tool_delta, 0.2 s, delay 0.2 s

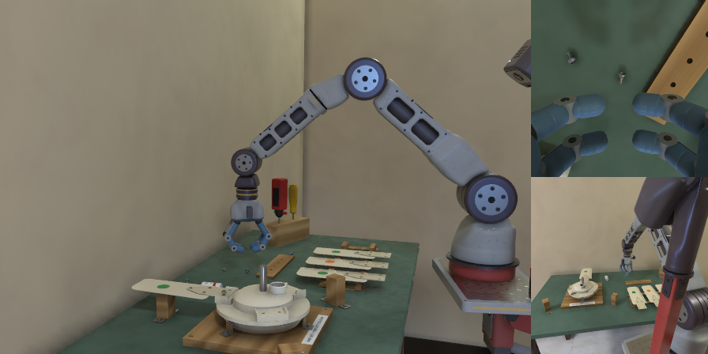R -50 395 1435, 0 100 0, 98 0 19, 22, tips 18 -19 131, 18 19 131, -18 19 131, -18 -19 130. Base. Camera 1264, 0 13 99, 100 0 0

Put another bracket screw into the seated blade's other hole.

R513503516497500508499t500501500i500500500m500500500r500501500 B500500500
